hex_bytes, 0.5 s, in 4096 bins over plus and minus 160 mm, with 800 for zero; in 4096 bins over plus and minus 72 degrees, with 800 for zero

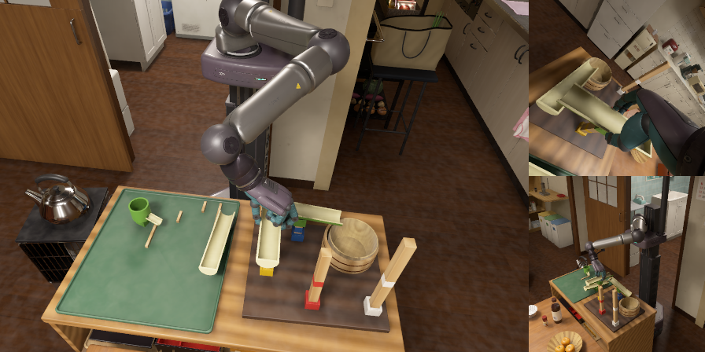R 41 625 489, -4 99 -10, 100 3 -8, 39, tips 15 19 124, 23 73 125, 7 73 126, -10 42 56, -22 42 51. Base. Camera 853, 3 70 71, 100 -4 0

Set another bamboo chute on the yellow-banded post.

80580A8987DA7E7805BEA800800800800800800800800800800800800800800800800800800
